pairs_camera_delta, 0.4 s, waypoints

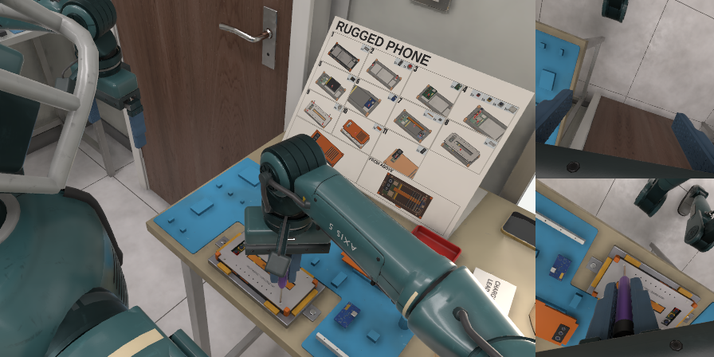R 22 138 655, -3 73 68, -100 1 -6, 14. L -275 -92 811, -4 72 69, -82 -42 38, 110. Base. Camera 1495, 3 -73 -68

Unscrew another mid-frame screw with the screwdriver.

R: position x=+0 y=-5 z=-4 rotation rx=-1.4 ry=+32.5 rz=+30.1 grip=-14 | L: position x=+0 y=+0 z=+0 | base forward=+0 left=+0 turn_left=+0.0
